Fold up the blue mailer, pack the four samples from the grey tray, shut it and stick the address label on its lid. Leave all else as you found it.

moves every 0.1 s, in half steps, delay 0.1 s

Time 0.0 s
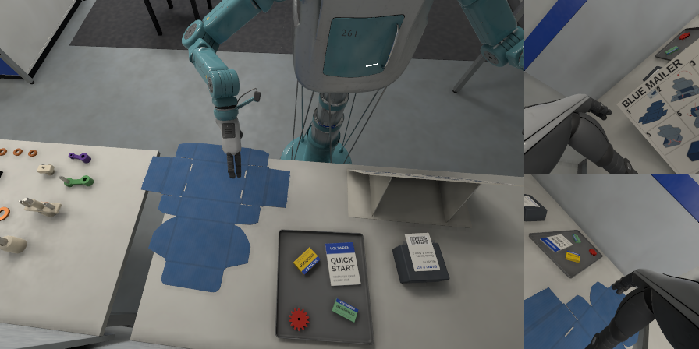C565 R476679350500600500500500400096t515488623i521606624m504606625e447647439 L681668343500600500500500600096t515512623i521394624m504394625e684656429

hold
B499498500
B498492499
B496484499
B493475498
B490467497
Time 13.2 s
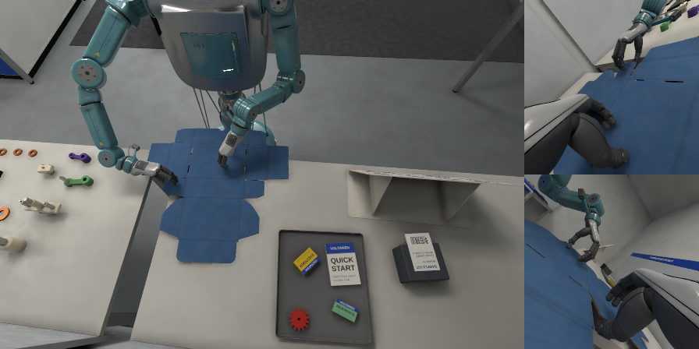C565 R404734357552582476579443477036t516521624i521572625m504572625e352662423 L459736380489599505547501588047t516484624i521422625m504422626e523707452

L496532497
L496530499
Lm500499500
L500522502t500499500m500497500
Lm500497501
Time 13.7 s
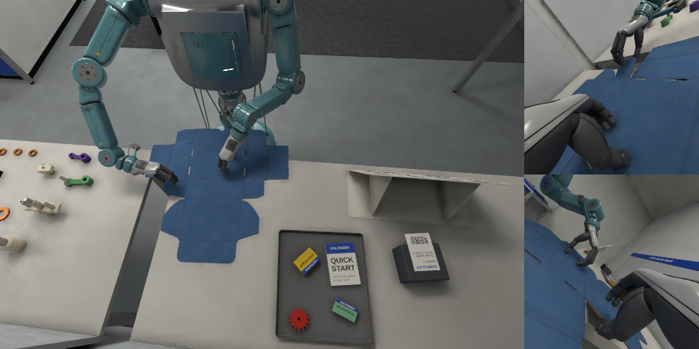C565 R404734357552582476579443477036t515521624i521572625m504572625e352662423 L458739379488599504547502588047t515485624i521422625m504425624e522707452

Lm500496501
Lt500498501m500496502
Rt500501501 Lm500495502
R501500496 Lt499497501
Lm500494502
hold
Lm500494502
Rt500502499 Lm500493502
Rt500504499i500498500m500499500 Lt500497500
R506498499500494502500t500507499
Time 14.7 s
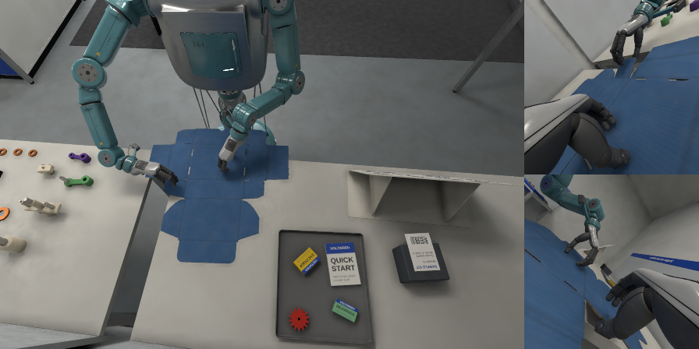C565 R404734357552582476579443477036t515521625i521572625m504572625e352662423 L458738380489599505547501588047t515485625i521422625m504424625e522707451

R512494500499488508500t501511498i500495499m500498500 Lm500492502
R514486500500484512500t501517496i500491498m500496499 Lt500497500
R514480500504486517500t502520494i500489497m500494498
R516478498506488519500t501517494i500491497
R516480498504490519500t501511496i499494498e502462488 Lt500496500m500492503
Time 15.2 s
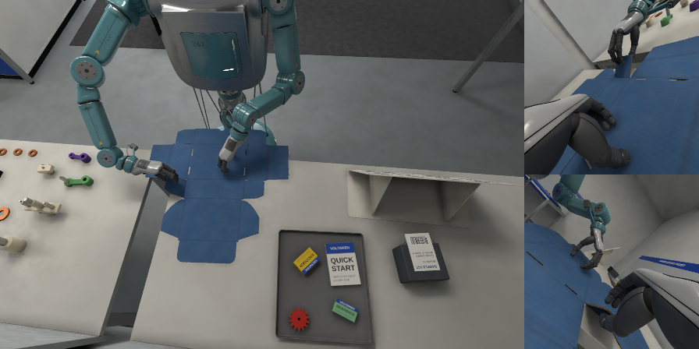C565 R407731358548586481585450484015t516535622i521563624m504568624e353657420 L458738380489599504547501588047t515485625i521422625m504423625e522707451

R518482498503492521500t501505499i500498500e499470490
R521484497505492523500t501505499i500497500m500498500e506466489 Lm500491503
R521486497505492523500t501505498i500497499e514466484
R521488497505492523500t501511496i500492498m500493499e518468484
R516490498501492520500t501511496i499491497e516474484
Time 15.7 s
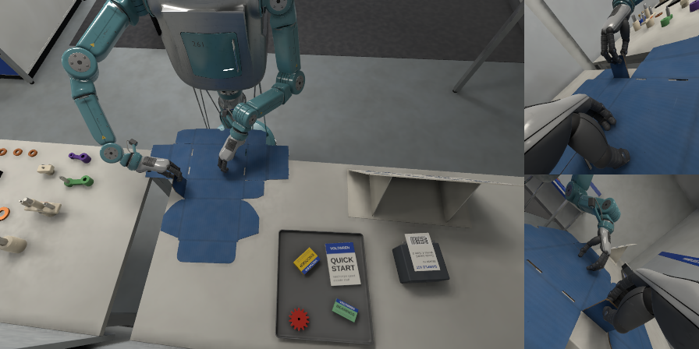C565 R412727358529595488595469491002t517544619i521558622m504564623e356647416 L458738380488599504547502588047t515485625i521422625m504423625e522707452

R508492499500490516500m500495499e512480489 Lt500496499
R504496501501492510500t501512496i499489497m500496500 Lm500490502
Rt501512495
R503496506497498506500t501513494i500488496
R508494517494496511500t502515493i500487495m500495499
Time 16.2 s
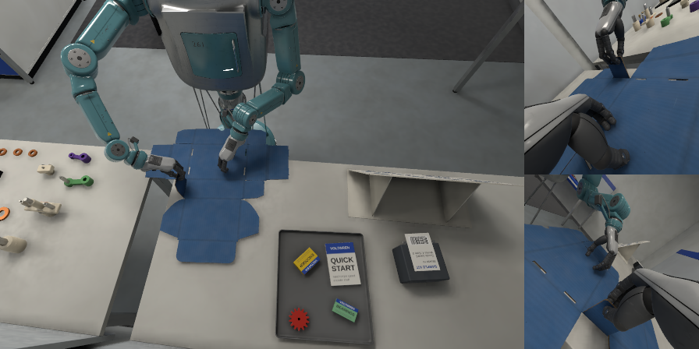C565 R413726359520597489598480496000t516545621i520557624m504559623e357643415 L458738380488599503547502588047t515485624i521422625m504423625e522707452

R510494528494496515500e488466502 Lt500495500
R514498532494498517500t502516493e487468504
R515502536494500517500i500487495 Lm500489502
R515506538494502515500t502517493 Lm499489502
R512512542494504513500 Lm499490503
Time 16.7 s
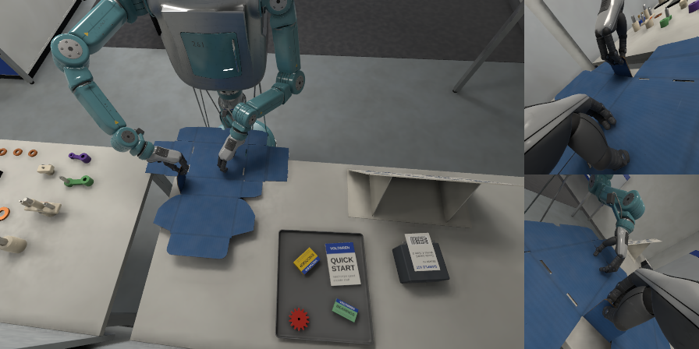C565 R416725365506598482600494498000t516545621i521557624m504557623e356633415 L458738380488599504548502588049t514486624i521422625m505422625e522707452

R510520542495504509500i499485494 Lt501495500m499492502
R509528542495504507500 Lt501492500i500503500m499500501
R505536539495504505500 Lt501487499i500507500m499503500
R503544535495506503500 Lt502483498i500509499m499505499
R504548527495510503500i498483493 Lt502485498i500506499
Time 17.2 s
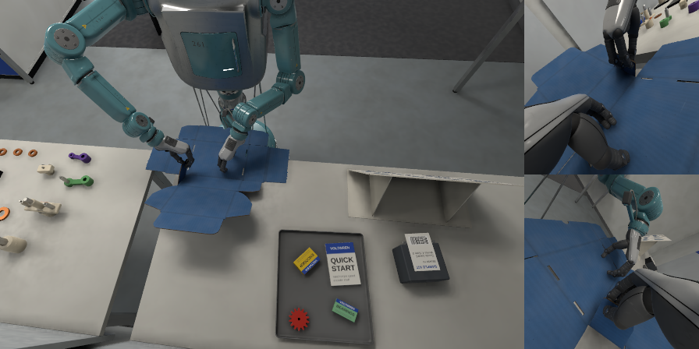C565 R418727373499597474600500494000t516546621i522558625m504557623e356629415 L458738380488599504548502588048t514486624i521425625m505420625e522707452

R506550519495516503500i498485493m501495498 Lt501489499i500501500
R509546509494520501500 Lt501494500i500497501m500502501
R508538503496524501500 Lt500496500i500495501m500501501
R508530497498528500500t500512494i499482493 Lt500498500m500500501
R505526493498520500500e509524495 Lt500498500i500497500m500498501
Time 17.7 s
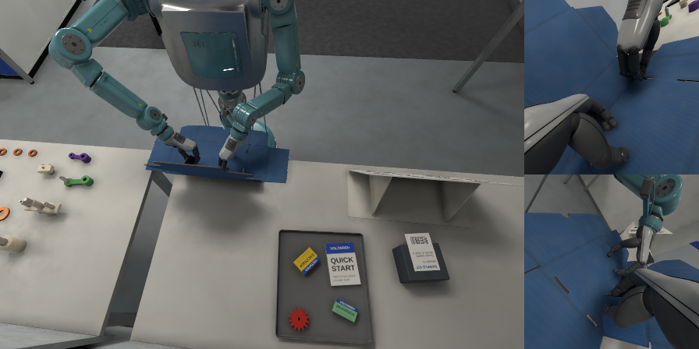C565 R421734379494595469598500479000t518548620i521561625m505557623e360631413 L458739380489599505547501588041t515482624i521428625m504425624e522707451

R497528495e498530500 Lt500499500i500498500
R493528495t498511495e496528501 Li500498500
R493528493502502502500e494528503
R493532493e498530502 Lt500499500
R493534493e498530502 Lt499500500i500499500
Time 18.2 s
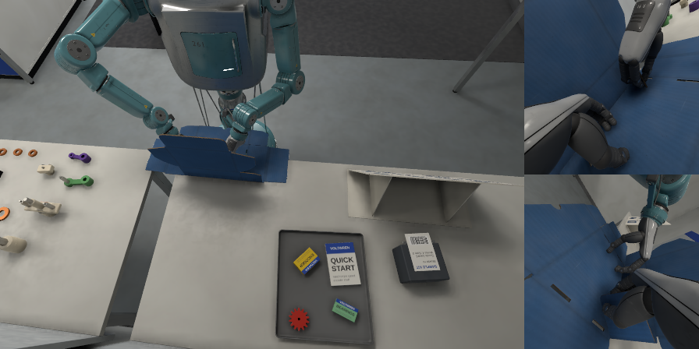C565 R423738379491595469596499470000t520548620i521561625m505556623e360637413 L458739380488599504547502588043t516483624i521424625m504425624e522707452

R491532493t498513494i499483494
R489532492
hold
hold
L526502500505498509500t500494500i500505500m500501501
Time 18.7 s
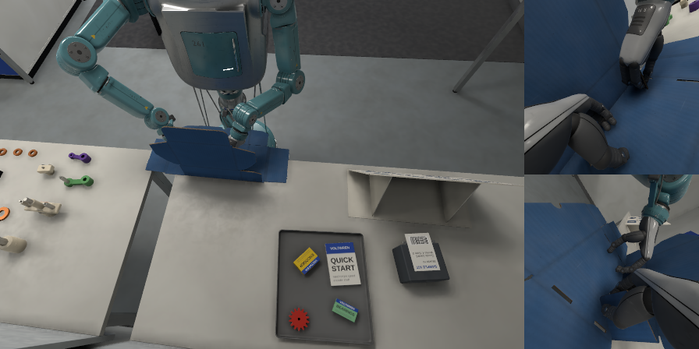C565 R423738379492594468596498471000t520547621i521559625m505555623e359638414 L458739380488599504547502588044t516483624i521423625m504425624e522707452

L551482499511498520500t501482498i500513498m500505500
L565464497513498524500t502468492i499521495m500511498
L563458494513496524500t504461485i499526492m500514496
L552474489509496519500t499510502i500494502m500500501
Li501487504m500496502
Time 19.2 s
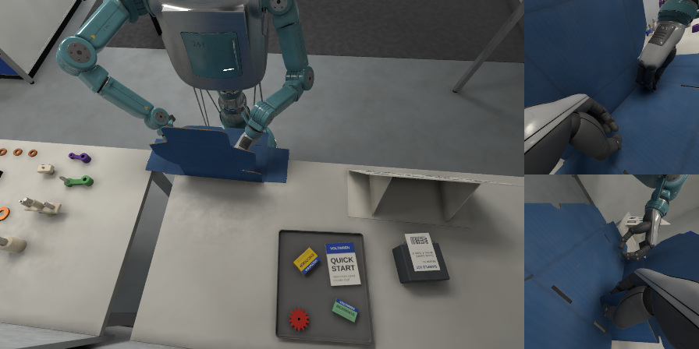C565 R423738379493595468596498471000t520547621i521559625m505554622e359638414 L471731380472595512545502589000t517452617i520443621m504436622e534704454

L507502493t498523507
L499502496
R499502496500500500500
hold
hold
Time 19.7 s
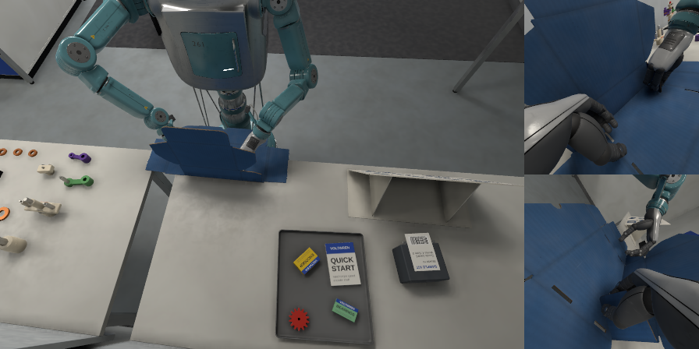C565 R423738379493595468596497471000t520547621i521560625m505555623e359637414 L473731380469594513544502590031t515476624i521431625m504430625e535704454

hold
hold
R494522499502500502500 L521502491505496509500
R490534499503502505500 L545500482508492517500
R488532496 L566500477509490521500
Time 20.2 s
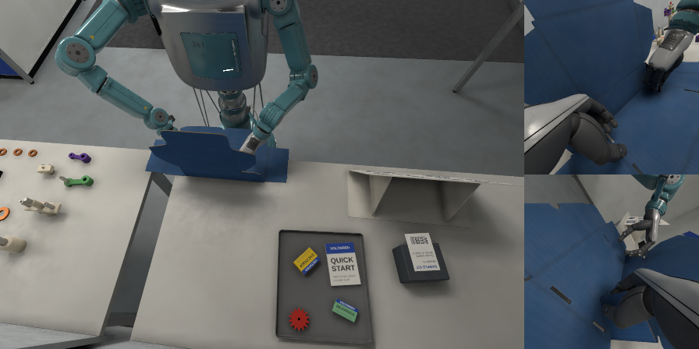C565 R423738378493594468596497471000t520547621i521559625m505555623e359638414 L474731379467593514543502590031t515476624i521431625m504430625e536704454

R488532496 L570500473511490524500
L573500469513490526500
L573502469513488526500
L575502468513488526500
L570502463513488526500
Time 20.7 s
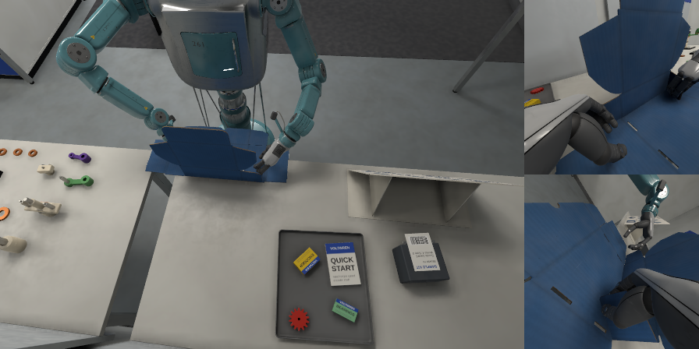C565 R423738378493595468595497470000t520547621i521559625m505555623e359638414 L493730372444581518533501594031t515476624i521431625m504430625e545700455

L537504434512490528500
L498508413510492528500
L452506439506494517500
L427506488
L444506527495496491500
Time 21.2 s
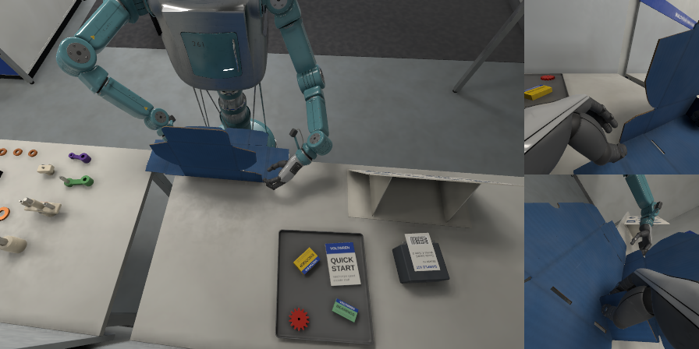C565 R423738378493595468595497470000t520546621i521559625m505555623e359638414 L494730359427565520526500596031t515476624i521431625m504430625e538699444

L478506543488494482500
L493504554485492476500
L488502557484492472500e510518578
L476502557480492471500
L464504554477494473500
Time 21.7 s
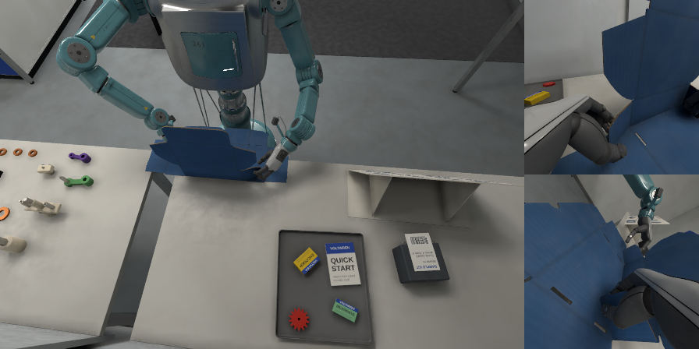C565 R423738378493595468595497470000t520546621i521559625m505555623e359638414 L488731371440580507521507598032t515476624i521429625m504430625e540704462

L453504548475498474500
L444504539475502474500
L438506524475504476500i500503500
L430506513475508478500
L426506494473510478500i500503500
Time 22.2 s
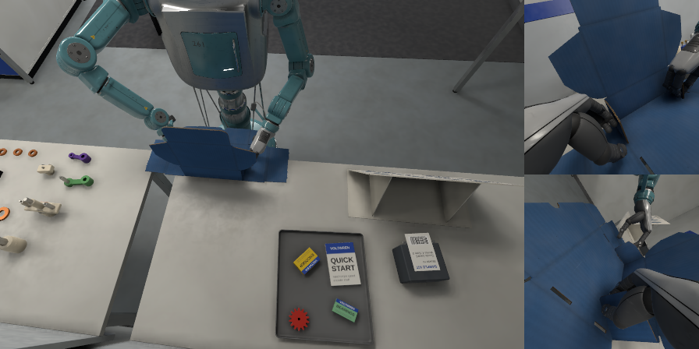C565 R423738378493595468595497470000t519546621i521559625m505555623e359638414 L476732381460591486523525594032t515476624i521430625m504430625e530709474

L430506478472510480500
L442508464472512484500e478504469
L455508458476512487500i501499500e497500459
L476506468485508492500i500498500
L495502489492502497500i500498500
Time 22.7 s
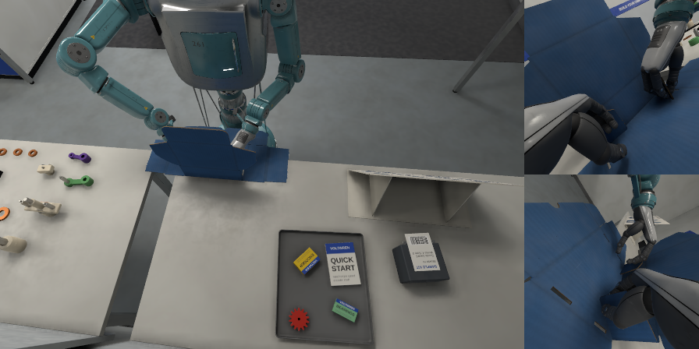C565 R423738378493594468595497470000t519546621i521559625m505555623e359638414 L462733374472590468537541583030t515476624i521432625m504431625e524710468

L529498522492502503500i500499500m500498501
L558494552489502507500
L546490575487504506500m499499501
L515490581487504504500
L499494552492502501500
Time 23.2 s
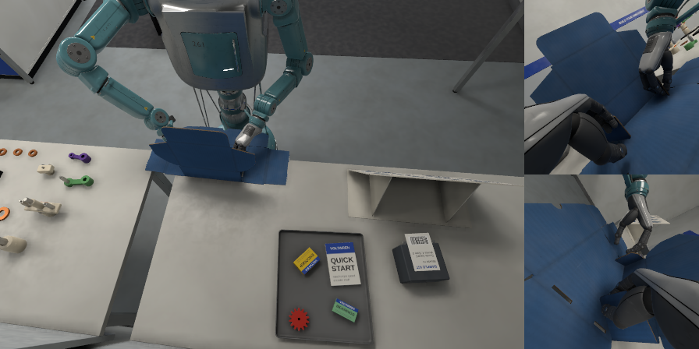C565 R423738378492594468595497470000t520546621i521559625m505555623e359638414 L470731385468586459537551578032t515476624i521430625m504430626e535706485

Lm500501499
L498502498500500500500
hold
hold
hold
hold
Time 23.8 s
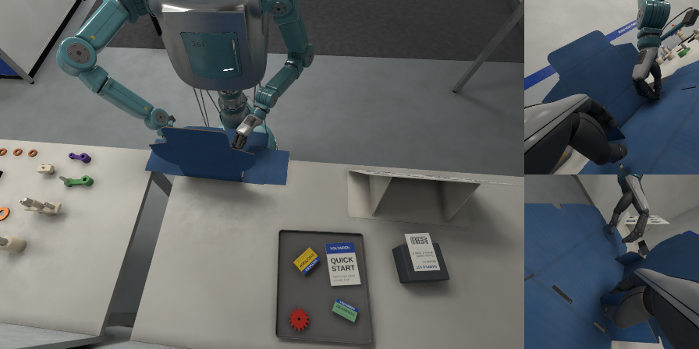C565 R423738378493594468595497470000t520546621i521559625m505555623e359638414 L469730390468584457537553576031t515476624i521430625m504431625e535706488

L499504496
L499504494
hold
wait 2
R492522499
R494512499
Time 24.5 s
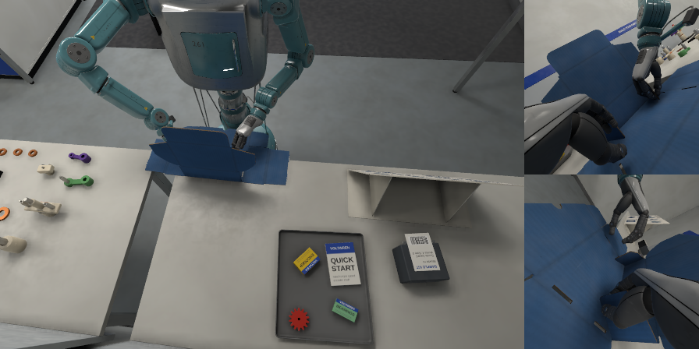C565 R423738378492594468595497470000t520547621i521559625m505555623e359638414 L469730390468584457537553576031t515476624i521430625m504431625e535706487

R498502498 L498502498
R500496498
R500496498e500496500
R500500500
hold
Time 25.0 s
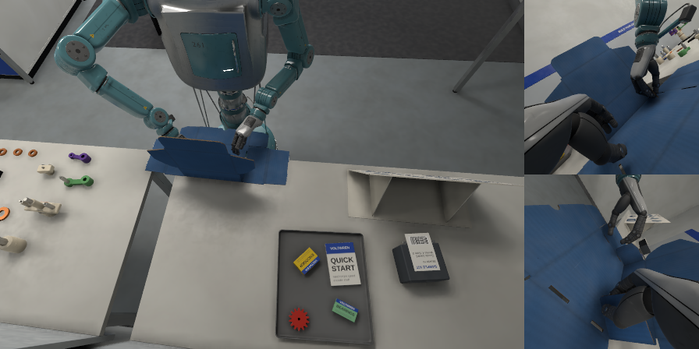C565 R423736377491595469595499470000t519547621i521559625m505555623e360636413 L469730389468585457537553576031t515476624i521430625m504431625e534706487

R500506500
R500512502
R498518502
R496522501
R492524501
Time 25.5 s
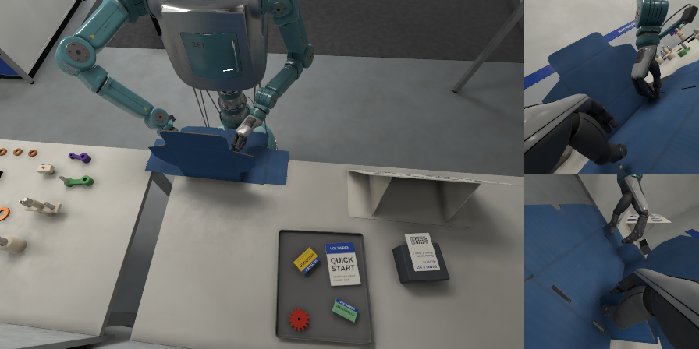C565 R423738378491595469595499470000t519547621i521560625m505555623e359637413 L469730389468585457537553576031t515476624i521430625m504431625e534706488

R490528501
R490534501
R488534500
hold
hold
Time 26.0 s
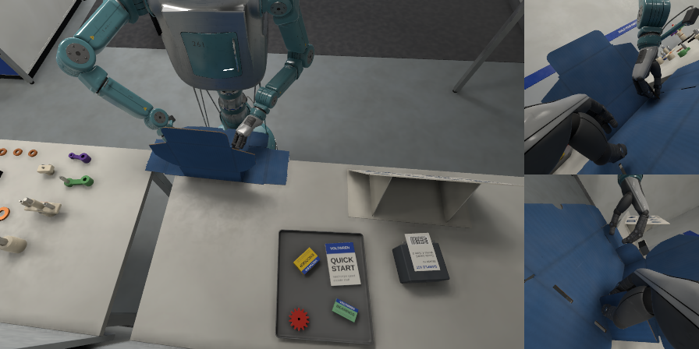C565 R423738378493594468595497470000t519546621i521559625m505555623e358639414 L469730390468584457537553576031t515476624i521430625m504431625e534706488

L495502538489508505500t500506500i500494500m500494500
L489502581479516509500t500508500i500492500m500492500
L488504603474520513500
L488504601472522512500
R488534500503500505500 L489506599474522513500
